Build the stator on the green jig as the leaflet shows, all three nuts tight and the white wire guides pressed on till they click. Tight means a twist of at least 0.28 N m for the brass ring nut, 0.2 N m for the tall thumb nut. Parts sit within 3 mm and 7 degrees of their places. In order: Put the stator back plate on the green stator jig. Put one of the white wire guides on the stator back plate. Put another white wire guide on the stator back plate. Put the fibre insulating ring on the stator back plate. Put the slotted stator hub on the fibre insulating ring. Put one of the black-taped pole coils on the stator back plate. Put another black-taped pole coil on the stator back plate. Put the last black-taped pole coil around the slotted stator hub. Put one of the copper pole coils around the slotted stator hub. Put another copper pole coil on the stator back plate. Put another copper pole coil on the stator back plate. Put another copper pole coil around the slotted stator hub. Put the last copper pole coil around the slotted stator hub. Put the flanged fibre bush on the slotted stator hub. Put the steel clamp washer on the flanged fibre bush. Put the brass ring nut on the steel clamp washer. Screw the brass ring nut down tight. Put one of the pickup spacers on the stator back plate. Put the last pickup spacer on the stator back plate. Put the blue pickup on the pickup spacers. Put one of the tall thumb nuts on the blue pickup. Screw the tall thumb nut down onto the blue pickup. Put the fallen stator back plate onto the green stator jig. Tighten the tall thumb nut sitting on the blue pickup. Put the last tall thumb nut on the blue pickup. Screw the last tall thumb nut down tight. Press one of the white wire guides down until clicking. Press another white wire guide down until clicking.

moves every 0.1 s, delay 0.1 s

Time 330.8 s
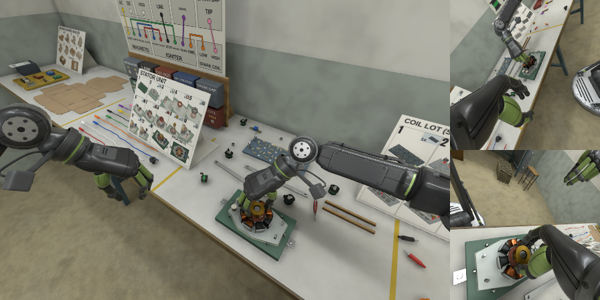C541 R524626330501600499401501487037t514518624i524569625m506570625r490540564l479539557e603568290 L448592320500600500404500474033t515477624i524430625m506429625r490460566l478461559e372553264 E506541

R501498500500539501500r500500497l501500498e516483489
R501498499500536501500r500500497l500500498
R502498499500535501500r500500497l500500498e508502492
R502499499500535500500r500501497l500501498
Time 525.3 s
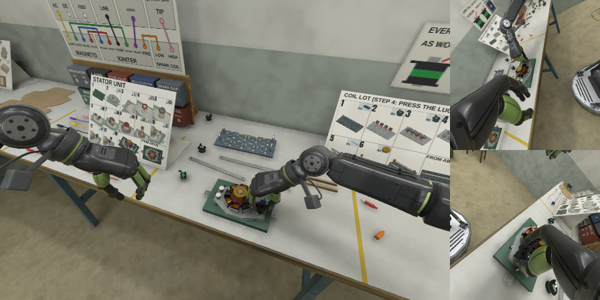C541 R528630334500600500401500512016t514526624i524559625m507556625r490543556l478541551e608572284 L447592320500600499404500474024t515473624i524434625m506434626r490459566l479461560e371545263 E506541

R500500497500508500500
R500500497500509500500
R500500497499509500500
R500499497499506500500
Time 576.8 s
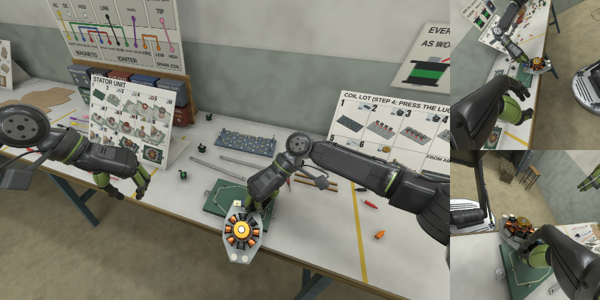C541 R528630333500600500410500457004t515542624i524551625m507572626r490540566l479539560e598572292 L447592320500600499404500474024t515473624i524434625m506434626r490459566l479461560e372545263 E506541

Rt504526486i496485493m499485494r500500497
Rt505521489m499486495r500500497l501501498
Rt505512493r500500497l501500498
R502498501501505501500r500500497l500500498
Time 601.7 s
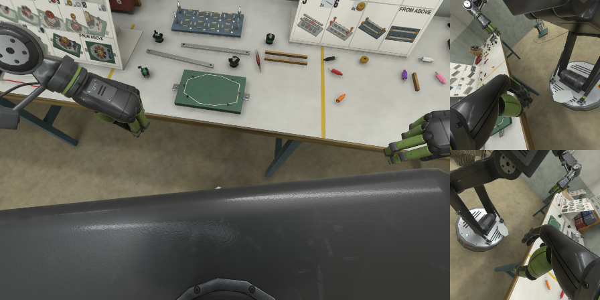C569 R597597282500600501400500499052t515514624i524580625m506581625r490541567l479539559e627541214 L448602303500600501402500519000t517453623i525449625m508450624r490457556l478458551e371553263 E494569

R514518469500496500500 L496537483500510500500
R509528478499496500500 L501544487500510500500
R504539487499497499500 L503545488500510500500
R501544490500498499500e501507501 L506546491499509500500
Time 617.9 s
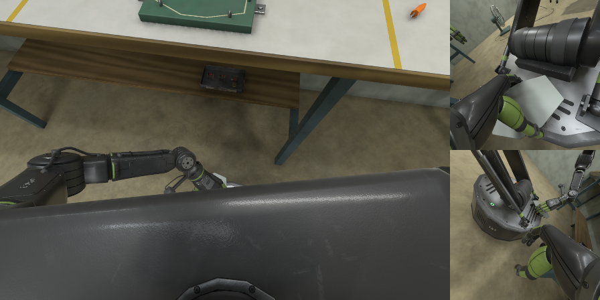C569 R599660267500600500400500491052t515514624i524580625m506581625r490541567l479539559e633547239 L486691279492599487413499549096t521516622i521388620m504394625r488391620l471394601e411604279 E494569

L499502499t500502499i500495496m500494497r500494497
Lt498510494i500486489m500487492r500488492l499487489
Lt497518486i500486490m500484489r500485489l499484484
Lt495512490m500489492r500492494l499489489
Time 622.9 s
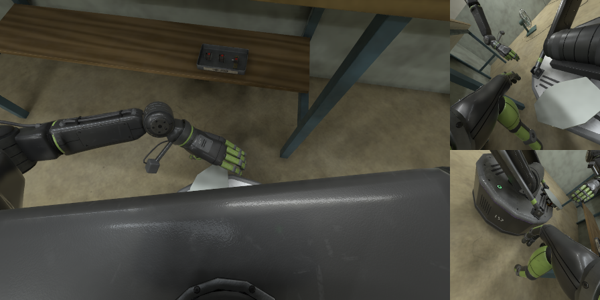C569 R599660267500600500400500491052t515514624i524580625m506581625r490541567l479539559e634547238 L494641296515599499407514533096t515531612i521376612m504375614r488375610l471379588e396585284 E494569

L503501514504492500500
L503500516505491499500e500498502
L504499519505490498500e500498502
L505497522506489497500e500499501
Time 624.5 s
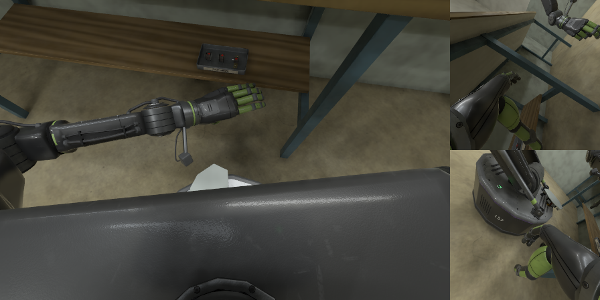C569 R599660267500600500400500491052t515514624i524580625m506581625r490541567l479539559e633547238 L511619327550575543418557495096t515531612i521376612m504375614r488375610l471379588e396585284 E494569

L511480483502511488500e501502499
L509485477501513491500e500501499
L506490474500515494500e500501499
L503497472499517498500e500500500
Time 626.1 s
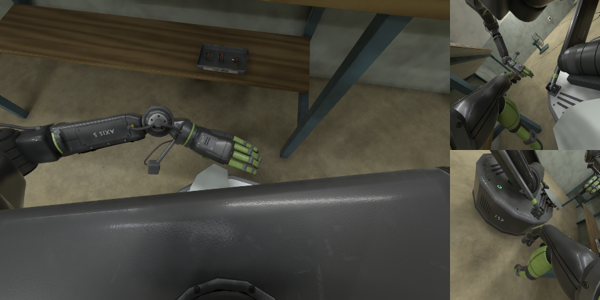C569 R599660267500600500400500491052t515514624i524580625m506581625r490541567l479539559e633547238 L503632293538592496415537537096t515531612i521376612m504375614r488375610l471379588e396586283 E494569

L486513503501498512500
L488511504501498510500e500499501
L490508504500498508500e501502499
L493506503500498505500
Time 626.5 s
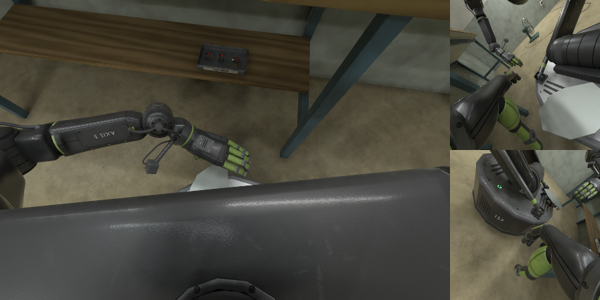C569 R599660267500600500400500491052t515514624i524580625m506581625r490541567l479539559e633547238 L496638294521598498409520535096t515531612i521376612m504375614r488375610l471379588e396586283 E494569

L496504502501499503500
hold
hold
L499499500
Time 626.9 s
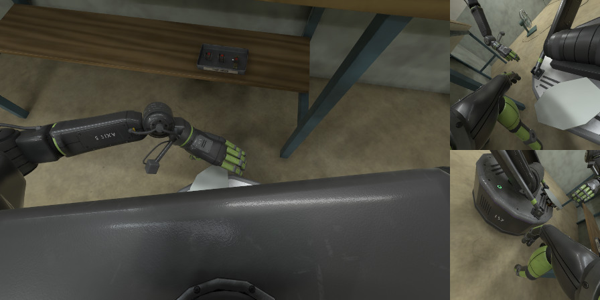C569 R599660267500600500400500491052t515514624i524580625m506581625r490541567l479539559e633547238 L494641295515599499407515533096t515531612i521376612m504375614r488375610l471379588e396586283 E494569

hold
hold
L494507489497502504500t500503497i500497497m500497497r500497497l499498498
L489515477494505507500
L488518473493506507500t500502498m500498498
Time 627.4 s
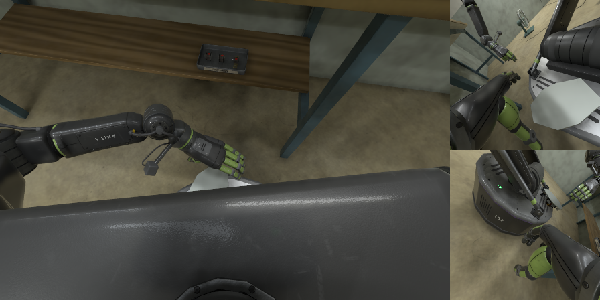C569 R599660267500600500400500491052t515514624i524580625m506581625r490541567l479539559e633547238 L492643292511599495407512535096t515533610i521375610m504374612r488373608l470378587e396586283 E494569

L487518473493506508500i500499500
L487517473493506508500
L488517475493506507500
L493517485
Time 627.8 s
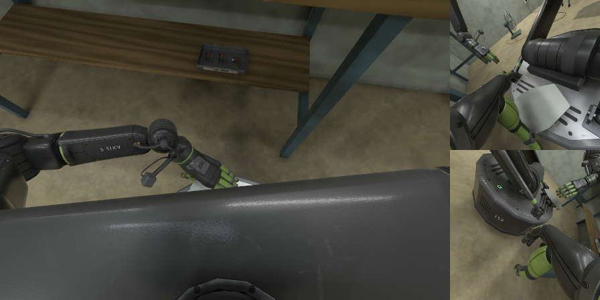C569 R599660267500600500400500491052t515514624i524580625m506581625r490541567l479539559e633547238 L486651279499599485410506543096t515534609i521373610m504373611r488372607l470377586e396588282 E494569

L498516495498501501500
L500516500
L500517501
L499517500
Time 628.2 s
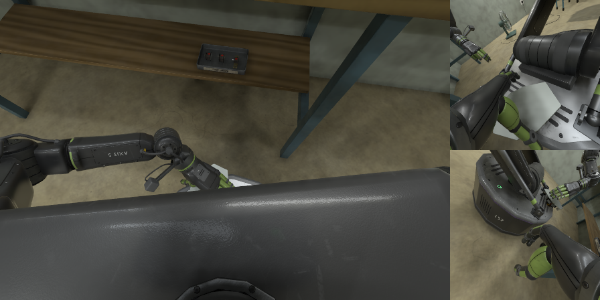C569 R599660267500600500400500491052t515514624i524580625m506581625r490541567l479539559e633547238 L485658277496598482411505545096t515534609i521373610m504373611r488372607l470377586e398591280 E494569

L499515500
L500509501501500500500
hold
hold
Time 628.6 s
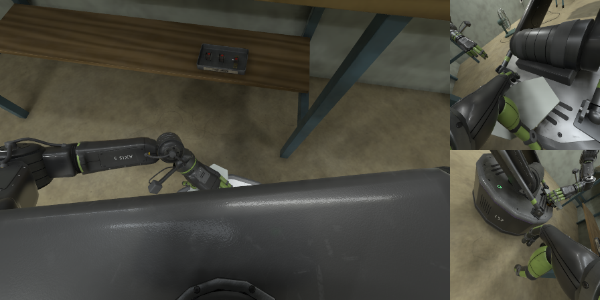C569 R599660267500600500400500491052t515514624i524580625m506581625r490541567l479539559e633547238 L485664277496598482411504545096t515534609i521373610m504373611r488372607l470377586e399594279 E494569

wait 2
L500500502t500497503i500506505m500505505r500505504l502505505
Lt500495504m500505504
Lt500495504i500506505m500506504r500505504l501504504
Li500506504m500506504r500505504l500503503
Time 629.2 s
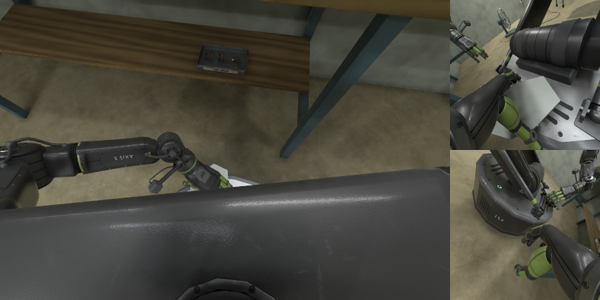C569 R599660267500600500400500491052t515514624i524580625m506581625r490541567l479539559e633547238 L485664277496598482411504545096t515531611i521378614m504376614r488376610l471381590e400594280 E494569

Lt500503498i500507505m500505504r500505504l500503503
Li500506504m500505503r500505504l500503503
Lm500505504r500505503l500504503
Li500501500m500505503r500506503l500504503
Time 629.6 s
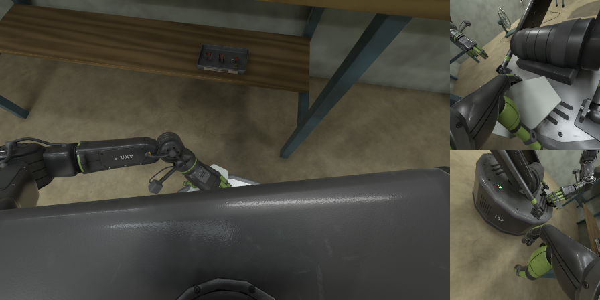C569 R599660267500600500400500491052t515514624i524580625m506581625r490541567l479539559e633547238 L485664277496598482411504545096t515532611i521384619m504383619r488382615l472385594e400594280 E494569

Lm500505503r500505503l500504504
Lt500500499m500506503r500504503l500506505
Lm500505503r500499499
Lm500505502l501500500
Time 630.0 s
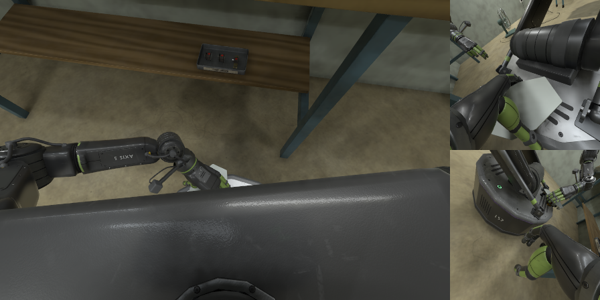C569 R599660267500600500400500491052t515514624i524580625m506581625r490541567l479539559e633547238 L485664277496598482411505545096t515533610i521385619m504390623r488387618l471389598e400594280 E494569

Lm500505501l501499499
Lm500505500
Lt500495503i500504501m500502500l500506504
Lr500499500
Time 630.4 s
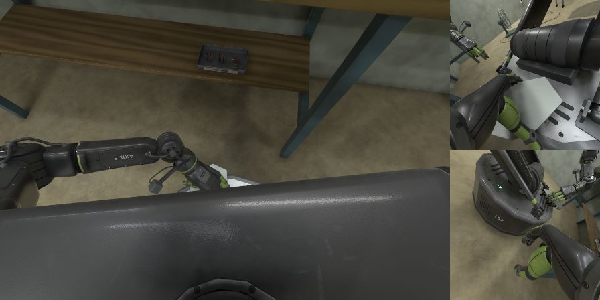C569 R599660267500600500400500491052t515514624i524580625m506581625r490541567l479539559e633547238 L485664277496598482411505545096t515533609i521385619m504394625r488386617l472389598e400594280 E494569

Lt500495504i500504502m500501501
hold
Lr500501500
Lt500497502i500503502m500503501
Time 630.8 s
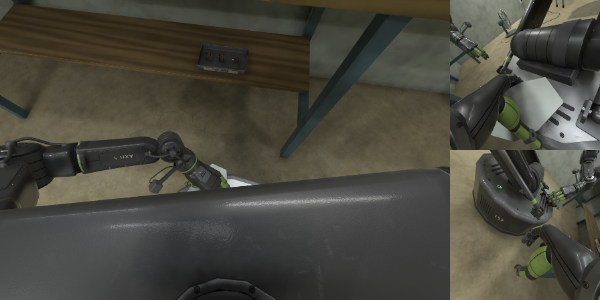C569 R599660267500600500400500491052t515514624i524580625m506581625r490541567l479539559e633547238 L486663277497598483411505545096t515527614i521389620m504395625r488385617l471392600e400594280 E494569

Lt500497502i500504502m500503500
Lt500497502i500505502m500504500r500499500
Lt500496502i499506503m500504500
L497502501
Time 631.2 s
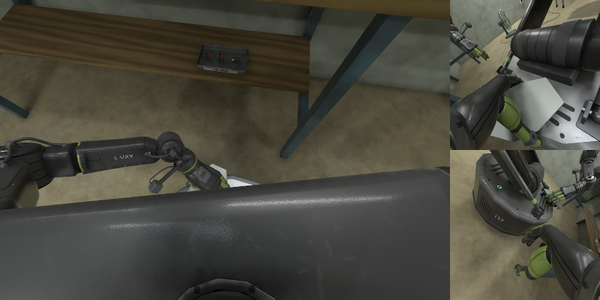C569 R599660267500600500400500491052t515514624i524580625m506581625r490541567l479539559e633547238 L486663277497598483411505545096t515524616i522390621m504398625r488385617l471393600e400594280 E494569

L497501501499500500500m500503500r500501500l500503502
L496501502498501499500i500507502
L494501503497502498500i500508502m500503500
L492501504496503497500t500498501i500508503
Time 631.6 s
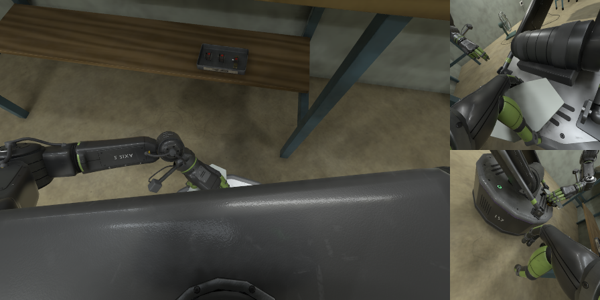C569 R599660267500600500400500491052t515514624i524580625m506581625r490541567l479539559e633547238 L486663277498598481411507546096t515521618i521389622m504399625r488386617l471394601e400594280 E494569

L490501505495504497500t500497501m500504500
L489501506494504496500t500496501i500508503
L488502507494504496500t500496501i499511503m500506500l501503502
L488502506495504497500t500496502m500506501
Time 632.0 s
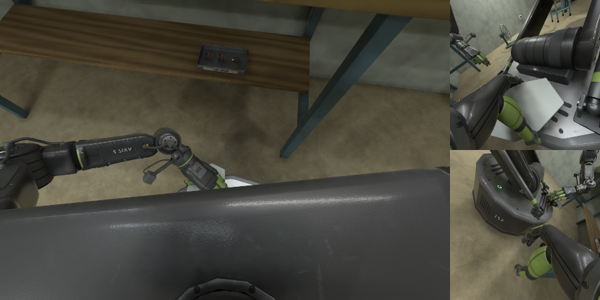C569 R599660267500600500400500491052t515514624i524580625m506581625r490541567l479539559e633547238 L484662278504596474415517550096t515520618i522389622m504398625r488386617l471393601e399594279 E494569

L489502506496503497500t500495502i499511504m500507501
L490502506496502497500t501494502i499511504l500504503
L492502504497501499500t501494502i499513504m500508501
Lt501494502i499515505m500509501
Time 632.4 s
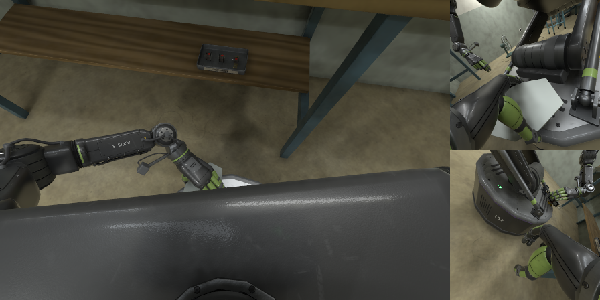C569 R599660267500600500400500491052t515514624i524580625m506581625r490541567l479539559e633547238 L481662280509594466420527553096t515518619i522389622m504398625r488386617l472392600e400595279 E494569

Lt501493502m500510501r500501500
hold
L496502503500500501500t500491503i499517505
L494502504498500497500
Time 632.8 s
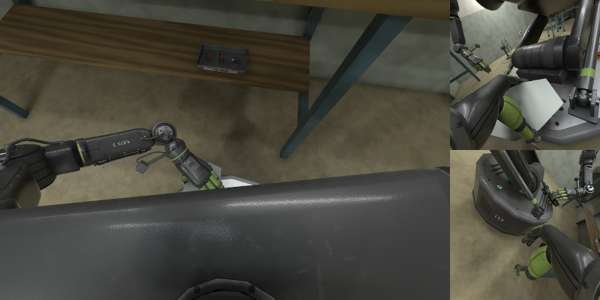C569 R599660267500600500400500491052t515514624i524580625m506581625r490541567l479539559e633547238 L480662280509593465420528553096t515518619i521388622m504398625r488387617l472393600e400595279 E494569

L493501504496499493500t499489503i499519505m500511501l500505503
L492502504494499492500
L492502504493500491500t499487503i499519505m500512501
L492502504493500490500
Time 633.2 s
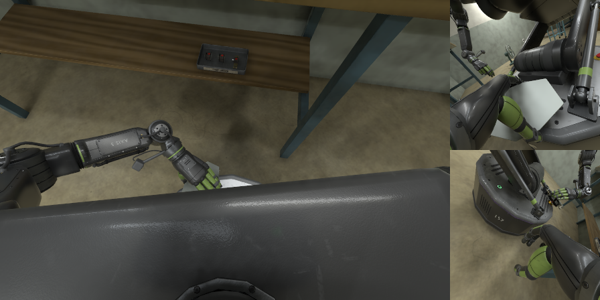C569 R599660267500600500400500491052t515514624i524580625m506581625r490541567l479539559e634547238 L479661280519590460424539552096t515518620i521389622m504398625r488387617l471393601e400596277 E494569

L493502504493499489500t499485503i499520505m501513501
L495502503494499492500
L497501501497500497500t498483503i500521505
hold
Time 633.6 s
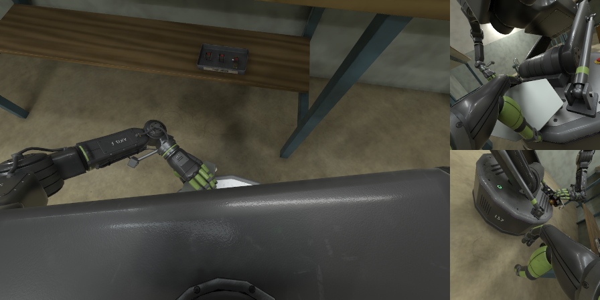C569 R599660267500600500400500491052t515514624i524580625m506581625r490541567l479539559e634547238 L477661282532581452431555547096t516518620i521390622m504399625r488387617l471393601e402599276 E494569

L499501500t498482504m500513501r500501501
hold
hold
L501501500501500503500t497482504i499521505r500502501
L503501499502500505500
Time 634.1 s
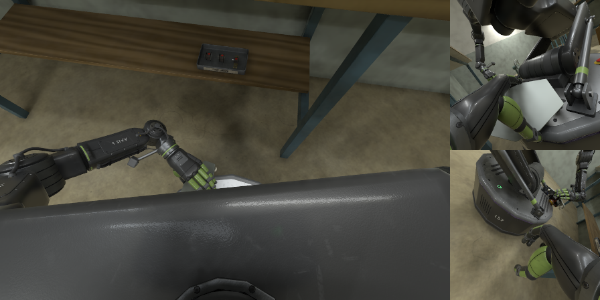C569 R599660267500600500400500491052t515514624i524580625m506581625r490541567l479539559e634547238 L477661282532581451431556547096t515519620i522391622m504399626r488388618l471393601e402599276 E494569

L504501498503499506500
L504503498503499506500
L504504498502500505500t497483504r500501501
L503505498501500503500
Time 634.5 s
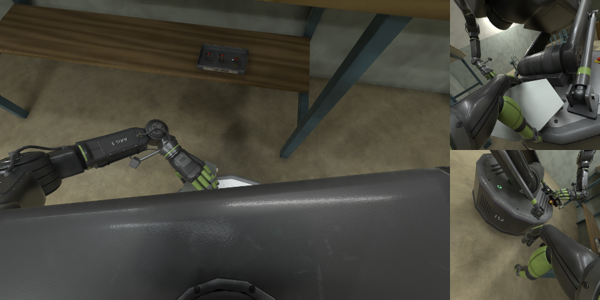C569 R599660267500600500400500491052t515514624i524580625m506581625r490541567l479539559e634547238 L478661281526585455427548549096t516519620i522391622m504399626r488389618l471394601e401598276 E494569

L502506498
L502506499500500501500t495483504r500502501l500505503
L501504499
L500503499
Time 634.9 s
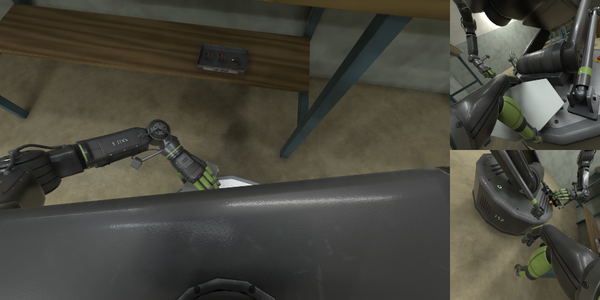C569 R599660267500600500400500491052t515514624i524580625m506581625r490541567l479539559e634547238 L479662281523587456426545550096t516520620i522391622m505399626r488390619l471394601e401597277 E494569

L499503499t494483503m500512501r500502501l501505503
L499502500
hold
Lm500513501r500503501l501506504
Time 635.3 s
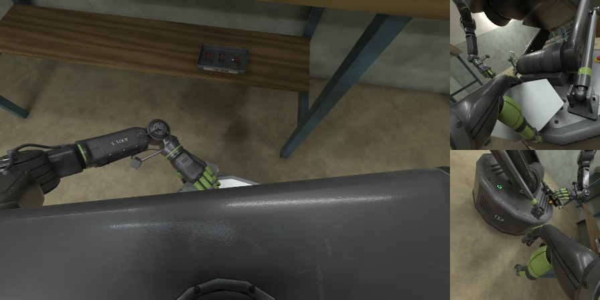C569 R599660267500600500400500491052t515514624i524580625m506581625r490541567l479539559e634547238 L478661281523587457426545550096t516519620i522391622m504399626r488392620l471394601e401597277 E494569

hold
hold
L498502501498500498500
L497500502496500495500t494484503r500507502l502505503
L496500503496499494500
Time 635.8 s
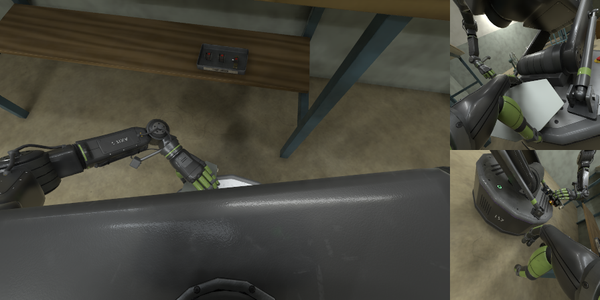C569 R599660267500600500400500491052t515514624i524580625m506581625r490541567l479539559e633547238 L478661281525586455427548549096t516519620i522391622m504399626r488393621l471395602e401597277 E494569

L496500502496500494500
L496499502496500495500
L497499502497500496500
L498499501
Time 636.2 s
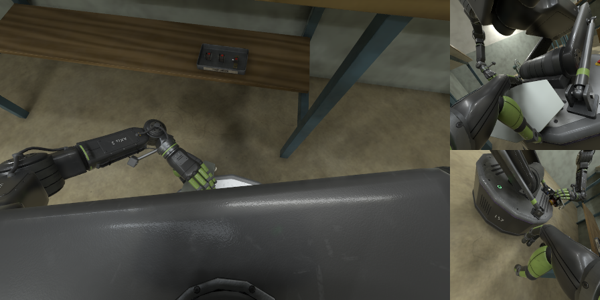C569 R599660267500600500400500491052t515514624i524580625m506581625r490541567l479539559e634547238 L477661282533580450431556546096t515520619i522393623m504401626r488395621l471395602e402599276 E494569

L499498501499500499500
hold
L499499500
hold
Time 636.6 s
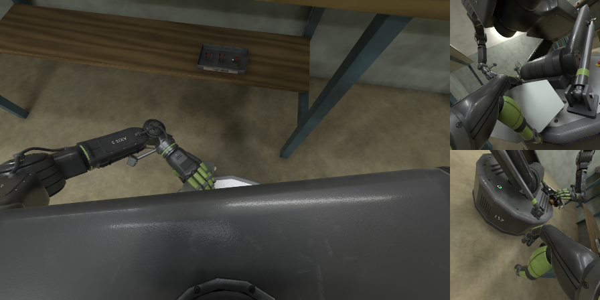C569 R599660267500600500400500491052t515514624i524580625m506581625r490541567l479539559e634547238 L477660282534580450432558545096t515520619i521394623m504401626r488396622l471396602e402599276 E494569

hold
L501500500500500502500
L503501499501500504500
L504501498503500507500
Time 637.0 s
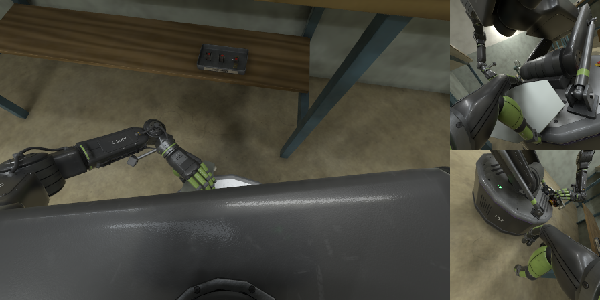C569 R599660267500600500400500491052t515514624i524580625m506581625r490541567l479539559e634547238 L477660282532581450431556546096t515521619i521394623m504401626r488396622l471396602e402599276 E494569

L506502497505500509500
L507503496506500510500
L507503496506500511500
L506503496505500510500
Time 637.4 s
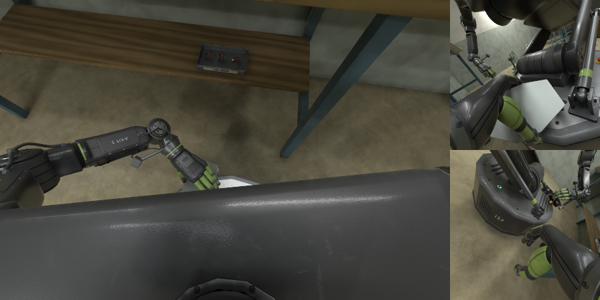C569 R599660267500600500400500491052t515514624i524580625m506581625r490541567l479539559e634547238 L479661281520588457424541550096t516521619i522394623m505401626r488396622l472396602e401597277 E494569

L505503497504500508500
hold
L501503499500499501500
hold
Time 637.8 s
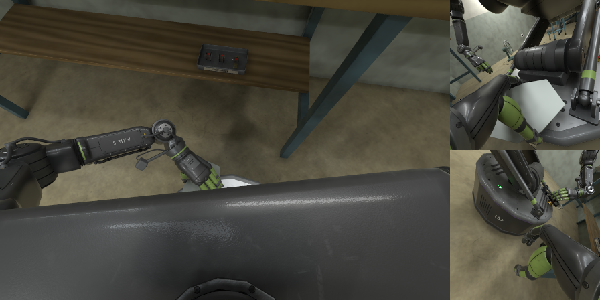C569 R599660267500600500400500491052t515514624i524580625m506581625r490541567l479539559e633547238 L480661280511592462420531552096t516521619i522394623m505401626r488396622l472396602e400595279 E494569

L500504499499500500500
hold
L502502500499498500500
L504502500499495500500
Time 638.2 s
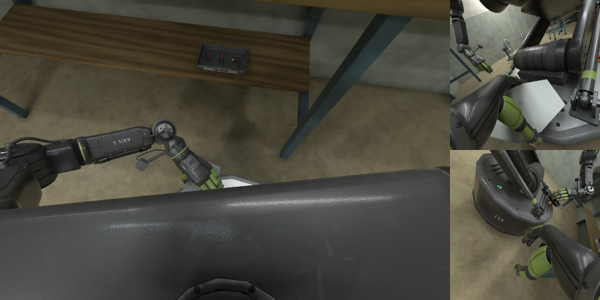C569 R599660267500600500400500491052t515514624i524580625m506581625r490541567l479539559e633547238 L481661280511592462420530551096t516521619i522394623m505401626r488396622l472396602e400595280 E494569

L508501500499492500500i499516504m500510500r501502501l501504502
L511501499499490500500
L514501499499488499500
L517500498499487499500t489481504m500508501r500501500l501499499e498502494
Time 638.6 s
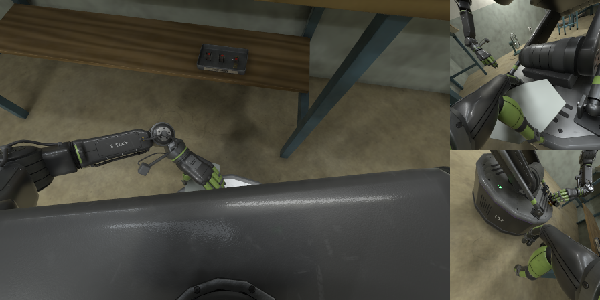C569 R599660267500600500400500491052t515514624i524580625m506581625r490541567l479539559e634547238 L483661280513592464413528540096t520522619i522394624m505403627r488397622l472399604e399594278 E494569

L518501498499486498500e499503494
L518501499498486498500t486481504m500507500l501498499
L517501498498486498500
L518501498499487498500t487481504i500516503l499498499
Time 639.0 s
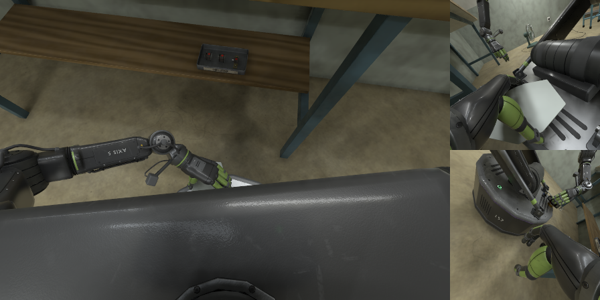C569 R599660267500600500400500491052t515514624i524580625m506581625r490541567l479539559e634547238 L489661280518592466406526520096t518522619i521394624m504403627r488398622l473396602e397595276 E494569

L517501499500488498500t488481504i500515503m501507500l499501500
L516501499500488497500
L514501498499490497500i500513503l500503502
L512501498499492498500
